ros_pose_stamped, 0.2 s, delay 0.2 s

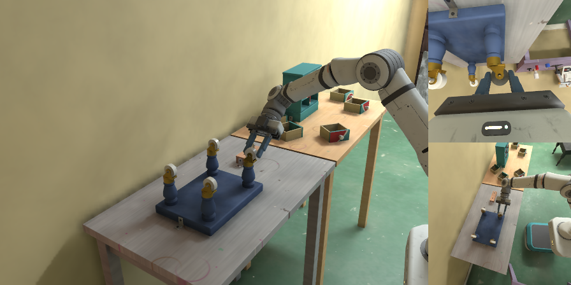R 654 -74 155, 15 79 -59, -98 18 0, 38. Camera 255 981 710, 41 -81 -42, -90 -44 -4
pose: {position: {x: 0.6542, y: -0.0745, z: 0.1548}, orientation: {x: -0.569, y: 0.686, z: 0.289, w: 0.348}}
gripper: {position: 0.0381}

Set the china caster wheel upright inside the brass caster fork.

pose: {position: {x: 0.6542, y: -0.0755, z: 0.1511}, orientation: {x: -0.570, y: 0.686, z: 0.288, w: 0.348}}
gripper: {position: 0.0541}
